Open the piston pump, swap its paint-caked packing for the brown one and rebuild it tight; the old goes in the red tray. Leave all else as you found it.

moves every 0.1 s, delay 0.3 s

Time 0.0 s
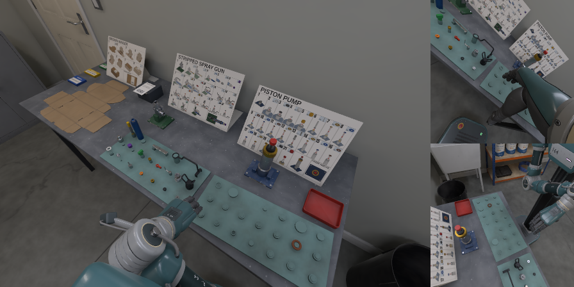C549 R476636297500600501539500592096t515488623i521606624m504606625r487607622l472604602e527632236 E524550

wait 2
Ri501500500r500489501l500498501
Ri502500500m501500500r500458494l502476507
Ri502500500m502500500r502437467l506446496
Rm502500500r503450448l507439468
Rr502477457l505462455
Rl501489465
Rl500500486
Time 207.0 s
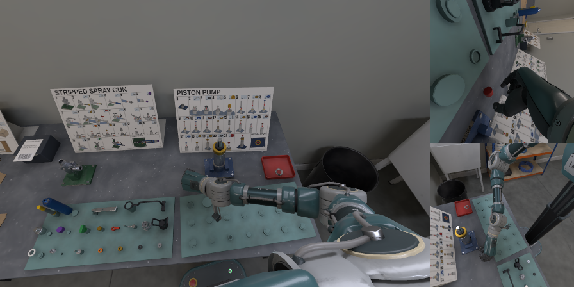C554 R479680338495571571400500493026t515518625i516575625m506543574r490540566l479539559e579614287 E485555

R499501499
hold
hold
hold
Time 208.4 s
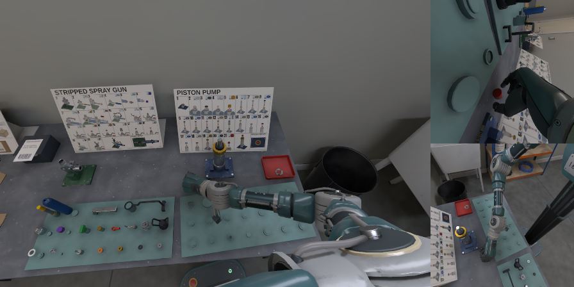C554 R479686338495571571400500493026t515518625i516575625m506543574r490540566l479539559e577617284 E485555

hold
hold
R500500499
hold
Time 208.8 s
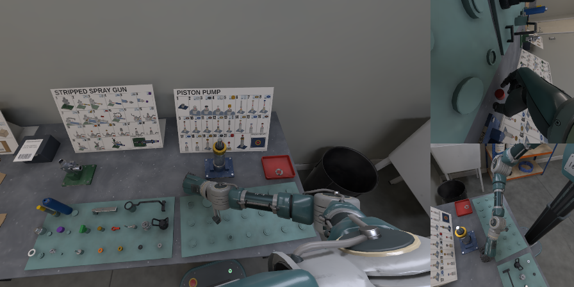C554 R479687338495571571400500493026t515518625i516575625m506543574r490540566l479539559e577617284 E485555

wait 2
Rt500506500i500496500
hold
Rt500506500i500496500
Rt500505500i500496500
Rt499504500i499496500
Rt499504500i499496500
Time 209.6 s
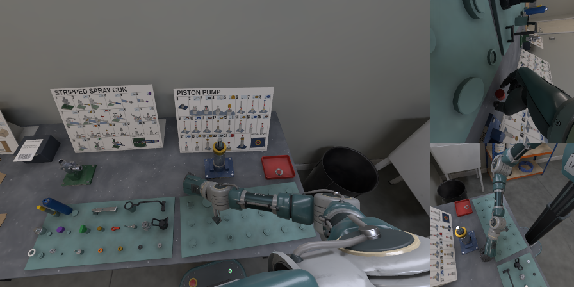C554 R479687338495571571400500493019t515524625i516572625m506543574r490540566l479539559e577617284 E485555

Rt500505500i500496500
Ri500495500
Rt500505500i500495500
Rt500503499i500497499
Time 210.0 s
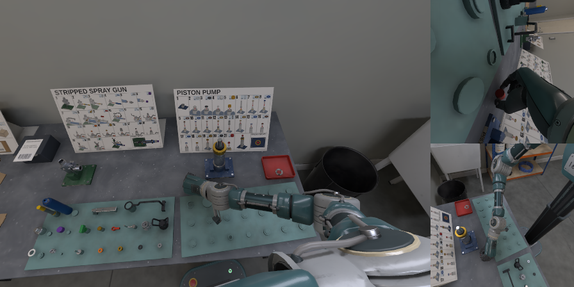C554 R479687338495571571400500493011t515530625i515567626m506543574r490540566l479539559e577617284 E485555

Rt501507498i501493498m500500498r500500498l500500499
Rt501511496i501489496m501500497r500500497l500500497
hold
Rt501511497i501489497m500500497r500500497l501500497
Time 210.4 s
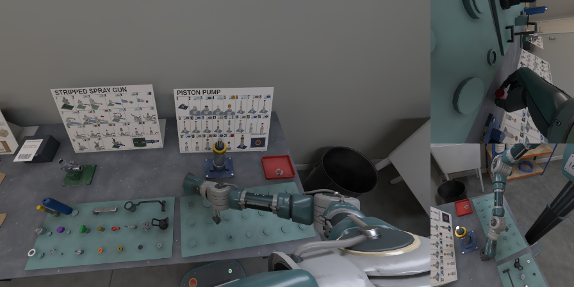C554 R479687338495571571400500493009t515531625i515566625m506543574r490540566l479539559e577617284 E485555

R499497499m500500497r500500497
R499494499m500500497l501501498
R500491499m500500497r500500497l500500498
R499490499
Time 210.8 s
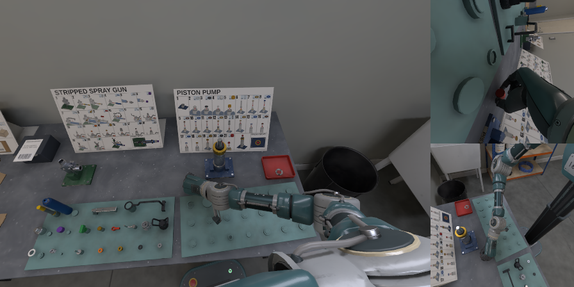C554 R479686338495571571400500493009t515531624i515566625m506543570r490540562l479539555e577617284 E485555

R499490499m500500497r500501497l500500498
R499491499
R500493499m500500497r500501498l500501498
R499496499
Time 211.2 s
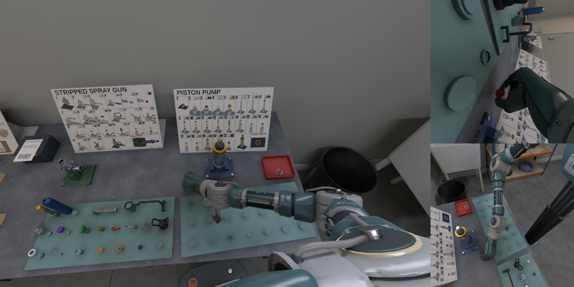C554 R479683338495571571400500493009t515531624i515566625m507543567r490540559l479540553e578616285 E485555

R499498499
Rm500501499r500501499l500501499
R499499499
hold
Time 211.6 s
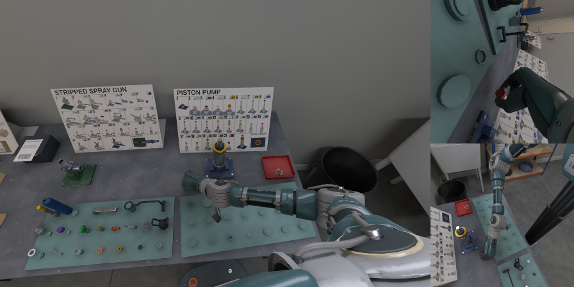C554 R479681338495571571400500493009t515531624i515566625m507544563r490541556l478541551e579615286 E485555

Rm500501500r499502499
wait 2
R501497497496502500500
R503495496491504501500
R504493495487506502500
R504492494484507502500
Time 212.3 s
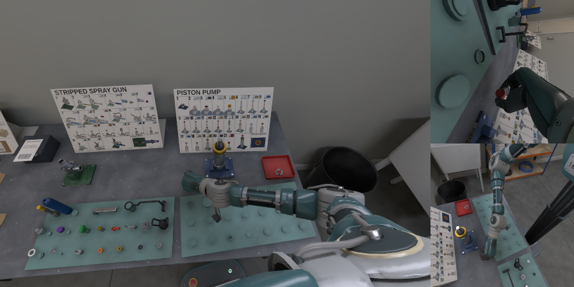C554 R479680337496572569400500494009t515531624i515566625m507545563r490543556l478541551e579614287 E485555

R504491493483507502500
R505491492483507501500
R505491492483507501500
R505492493482507502500
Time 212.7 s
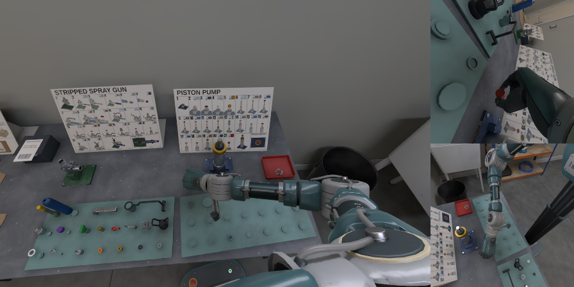C554 R481678334499586552400497504009t515531624i515566625m507545563r490543556l478541551e581609292 E485555

R505493493482507503500
R505493493483507503500
R505494493483507503500
R505496493483507503500
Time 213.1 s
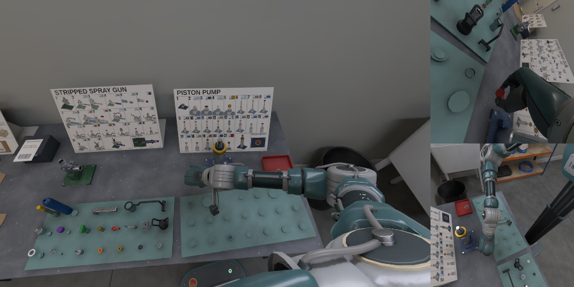C554 R483675331501596528401496515009t515531624i515566625m507545563r490543556l478541551e584603297 E485555

R506497493484507504500
R506498493484507505500
R506498493483507505500
R506499493483507505500
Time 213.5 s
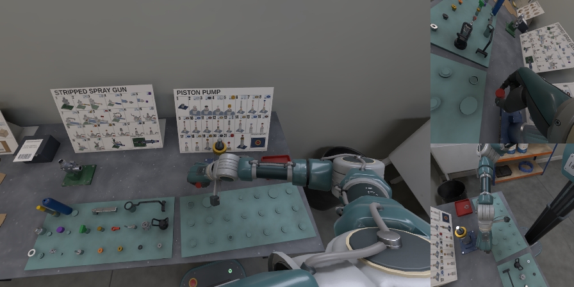C554 R486673327498600503403497526009t515531624i515566625m507545563r490543556l478541551e586599300 E485555

R506500493484507506500e506490503
R506501492485507507500
R507503492484507507500t500511497i502488497
R506503491484507507500
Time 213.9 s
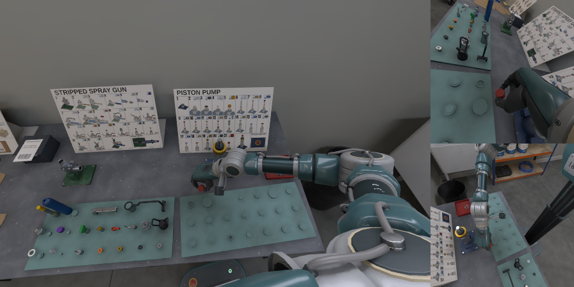C554 R488673323488597479407497536009t515531624i515566625m507545563r490543556l478541551e588595301 E485555

R506503492484507507500
R506503492485507507500
R506504491485507507500
R506505491485507507500
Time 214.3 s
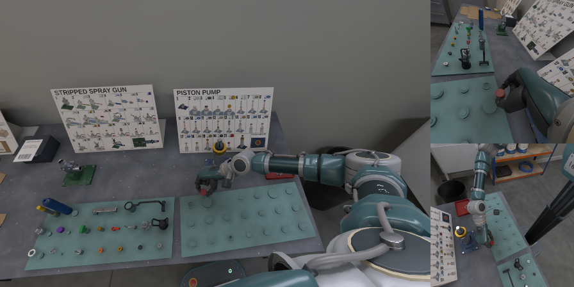C554 R491674320476588459411497546009t514531624i515566625m507545563r490543556l478541551e591596298 E485555

R505508493487506506500
R503511494491505505500
R501512496495503503500
R500512497
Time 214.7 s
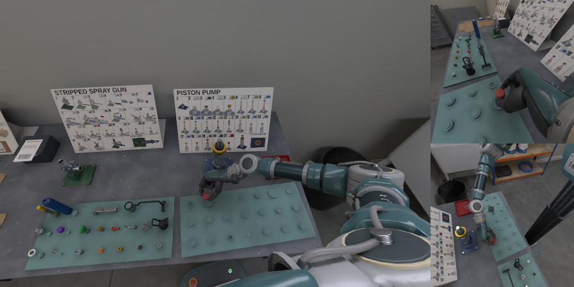C554 R493676316463574444417500555009t514531624i515566625m507545563r490543556l478541551e592601292 E485555

R499508499
R499505499
R500502499
hold
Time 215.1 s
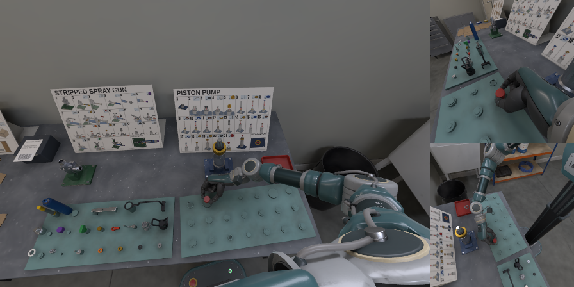C554 R493681316459571442418500557009t514531624i515566625m507545563r490543556l478541551e590605290 E485555

hold
R499500499
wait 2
R500501499
R500503499
R499504498
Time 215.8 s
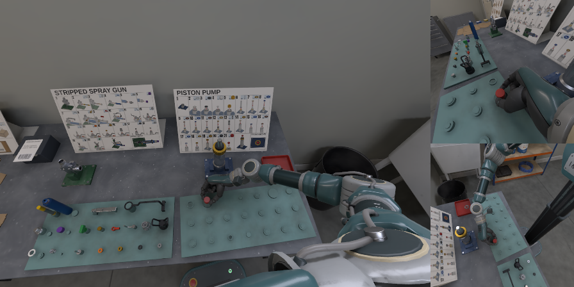C554 R494681316459571442418500557009t514531624i515566625m507545563r490543556l478541551e589605289 E485555

R499504499
R499503499
R499503499
hold
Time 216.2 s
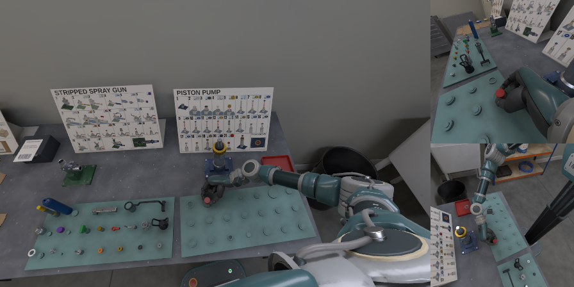C554 R494683316459571442418500557009t514531624i515566625m507545563r490543556l478541551e589606289 E485555

R499503498
hold
hold
Rt500506499i501495499
Rt499500500i499500500
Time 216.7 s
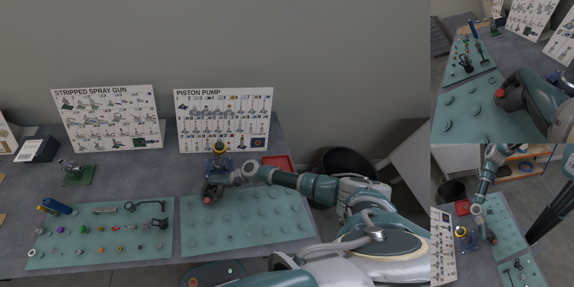C554 R493683316459571442418500557009t516531624i515565625m507545563r490543556l478541551e588607289 E485555

Rt500499500i500501500
Rt500498500i500502500
Rt499498500i500503500
Rt499497500i500503500
Rt498488500i500508500m500499504r500498504l500499503
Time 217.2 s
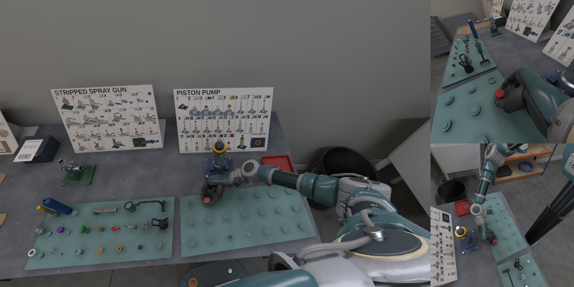C554 R493684316459571442418500557012t517529624i515567625m507545563r490543556l478541551e588607289 E485555

R500501498t497486500m500500506r500499504
Rm500500506r500498507l501498506
Rt499497500m500500506r500500504l501499503
Rt500501500m500499505r500500503
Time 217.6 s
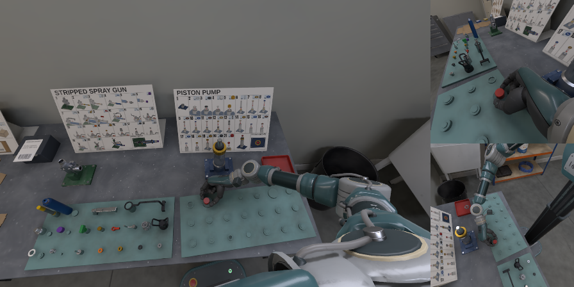C554 R494684316460571442418500557027t516518624i515575625m507545568r490542559l478540553e588607289 E485555

Rt500502500r500500502l500500502
R499494499r500500502
R499485499501498499500m500500501r500500502
R499481499505496498500l501500502e509485510
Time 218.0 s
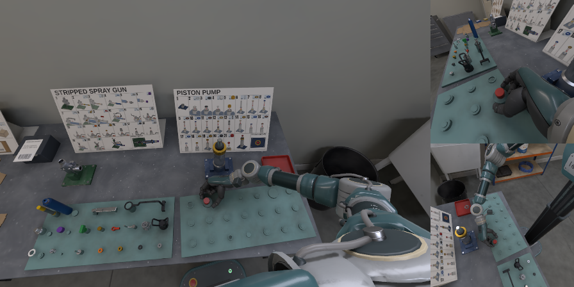C554 R494684316459571442418500557028t515517624i515576625m507544573r490541563l478539556e588607289 E485555

R498484499509492497500r500499501
R497488499511490496500r500499501
R497489498512489495500
R497491498513488495500
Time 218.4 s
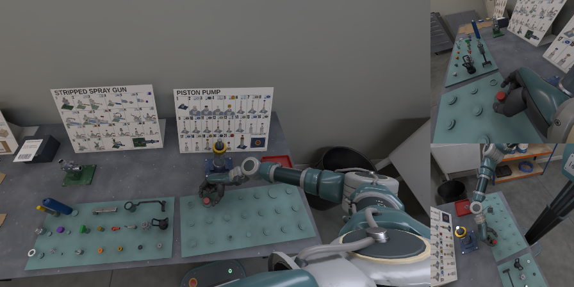C554 R493677316467577446414498550027t515518624i515576625m507544574r490541565l479539559e591601292 E485555

R497492498513488495500
R497493498512488495500
R497493498513488495500
R497493497513488495500
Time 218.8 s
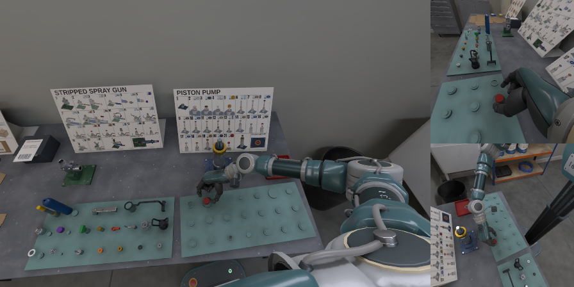C554 R493675316479587456407496536027t515518624i515576625m507544574r490540566l479539559e591597297 E485555

R498493497512489495500
R498494498511490496500
R498495498508492497500
R498497498505495498500
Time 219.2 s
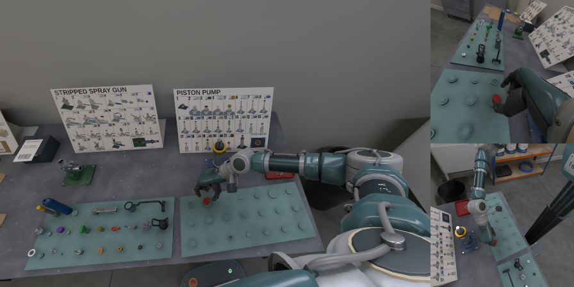C554 R493672316492595471402498519027t515518624i515576625m507544574r490540566l479539559e590593301 E485555

R499498498503497499500
hold
hold
hold
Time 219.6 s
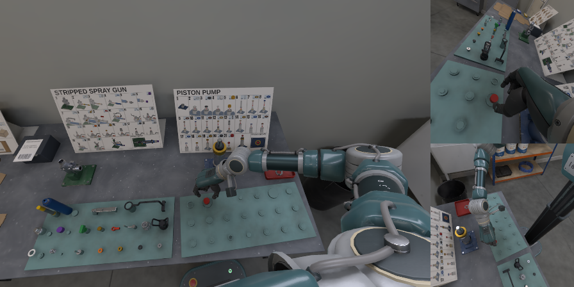C554 R493671316498598479401500510027t515518624i515576625m507544574r490540566l479539559e590592302 E485555

R499500499i500501501m500500501
Rt500493501i501509502m499501512
Rt500482501i504518501m498509532
Rt500475499i507525498m499537546
Rt500477498i506518498m501559537
Ri505512498m502546518
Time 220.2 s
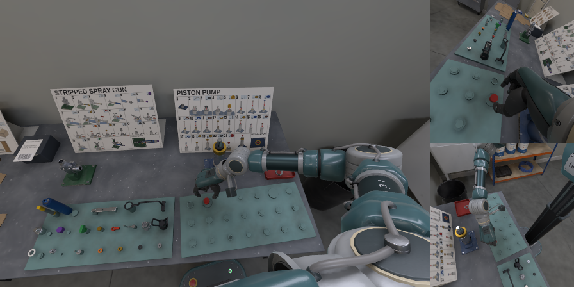C554 R493671316498598479401500510034t515514625i516581627m506543582r490540566l479539559e590592302 E485555

Ri502505499m501528502
Rm500511499
hold
R499502498t500509501i500496501m500494500e499498502
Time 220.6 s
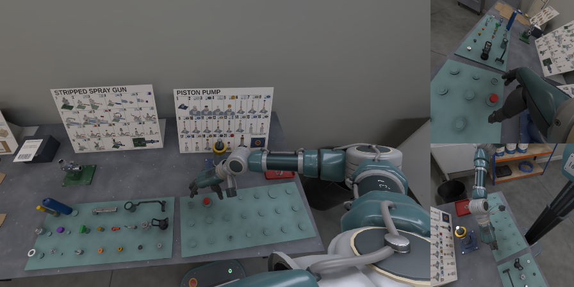C554 R493671316498598479401500510096t515489623i523605625m506598626r490540566l479539559e590592302 E485555

R499509498t500515501i500490501m500488500
R499515499t500515501i500488501m500488500
R500515498t500513500i500488500m500488500
R500511499t500506500i500489500m500488500
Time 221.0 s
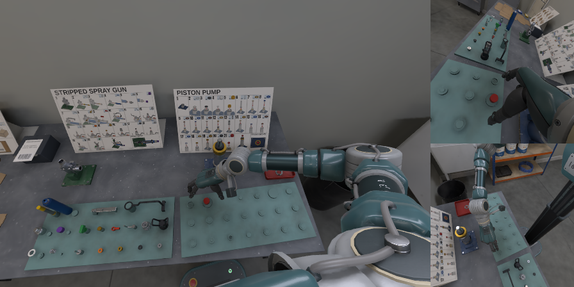C554 R493672316498598479401500510095t515493624i524603625m506602625r490540566l479539559e589592302 E485555

R500507498t500507500i500489500m500489500
R499504498t500505500i500496500m500495500
Ri500496500m500497500
R499500499t500504500i500499500m500498500
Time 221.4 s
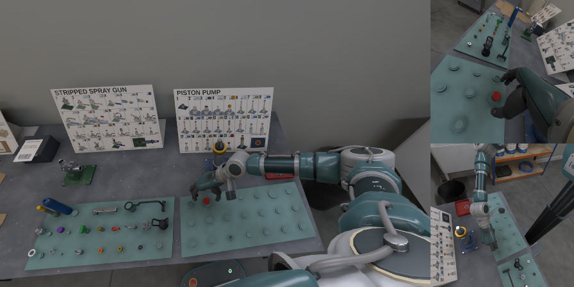C554 R493678316498598479401500510064t515507624i523587626m506586625r490540566l479539559e588595302 E485555

R499500499t499500500m500499500
Rt499500500i500499500
Rt500499500
hold
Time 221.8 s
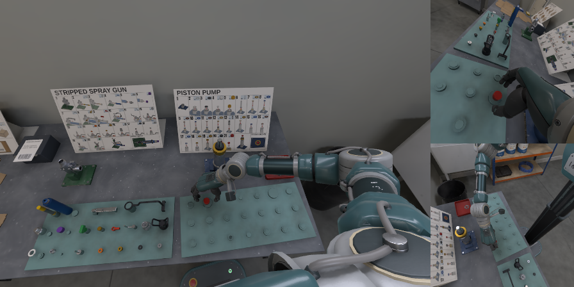C554 R493679315498598479401500510054t515513624i523582626m506581625r490540566l479539559e588595302 E485555

R499501499t501504500i500496500m500495500
R498506499t500505500i500495500
R498509498t500505500i500495500m500495500
R498509498t500502500i500499500m500499500
R499507498t500506499i500497499m500497499r500500499l500500499
R500504499t500499500i500499500m500499500r500500501l500499500
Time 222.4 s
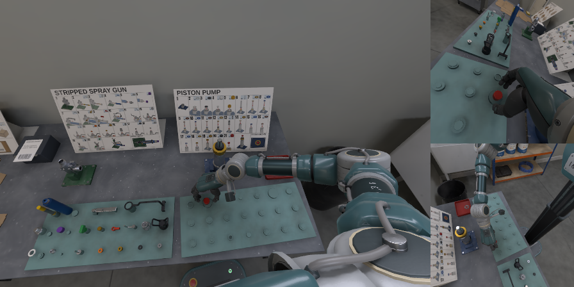C554 R492681315497598479401500510045t515517624i523577626m506576625r490540566l479539559e586596301 E485555

Rt500503500i500497500m500498500r500500499l500500499
R499500499t500499500i500500501m500501500r500500501l500500501
hold
Rt500499500i500501500
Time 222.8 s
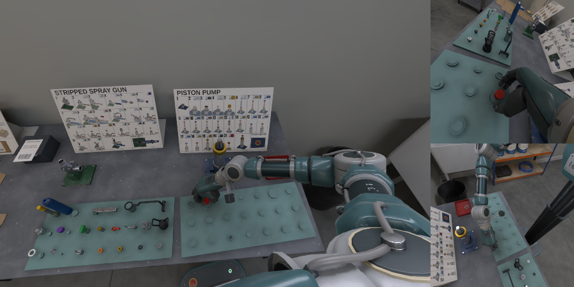C554 R493683315498598479401500510041t515519624i523575625m506574625r490540565l479539559e586597301 E485555

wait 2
R500500497t500504500i500494499m500496500
hold
R500499497t500504500i500495500m500496500
Rt500504500i500496500m500496500
Rm500496500
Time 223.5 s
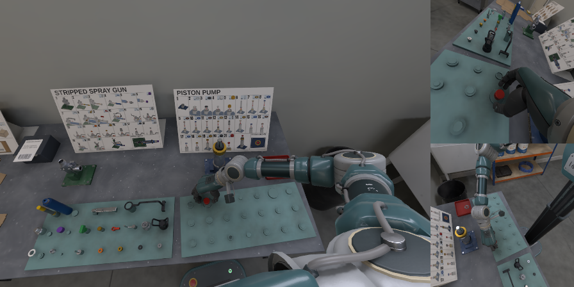C554 R493683315498598479401500510036t515521624i523571625m506572625r490540566l478539560e586597301 E485555

Rt500503500i500496500m500496500
Rt500504500i500496500m500496500
Ri500496500m500496500
Rt500504500i500496500m500499500
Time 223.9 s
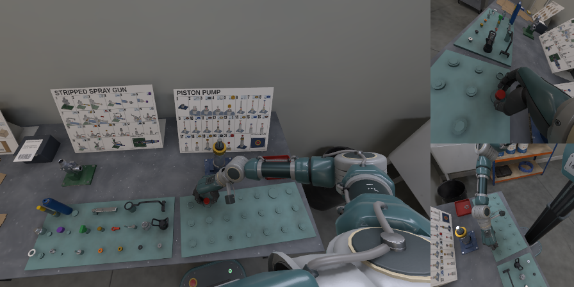C554 R493683315498598479401500510029t515524624i523567625m506568625r490540566l478539560e586597301 E485555

R500500499t500504500i500496500m500501500
Rt500504500i500496500
Rt501509497i499496498m500494498r500500499l500500499
Rt502520493i498491496m500489496r500500497l501500497
